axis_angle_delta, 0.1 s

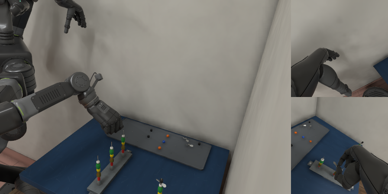R 280 -510 171, 15 10 -98, 56 -83 0, 0, tips 17 36 107, 19 53 108, 7 44 67, -10 42 60, -22 40 54. L 297 -96 469, 1 10 -99, -85 -52 -6, 96, tips 15 12 123, 21 -106 124, 4 -106 125, -13 -107 122, -28 -104 102. Base. Camera -31 -1172 693, 50 74 -45, 84 -54 6

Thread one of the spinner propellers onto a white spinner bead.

right position: -4.9 -2.9 0.0; rotation: 0.01 -0.01 1.00 6.5; gripper: 0.0; thumb: 0.0 0.3 -0.1; index: 0.0 -0.3 -0.1; middle: 0.0 0.0 0.0; ring: 0.0 -0.1 0.1; little: 0.0 0.0 0.0
left position: 0.0 0.0 0.0; rotation: 0.03 1.00 0.09 0.1
base: 0.0 0.0 0.0
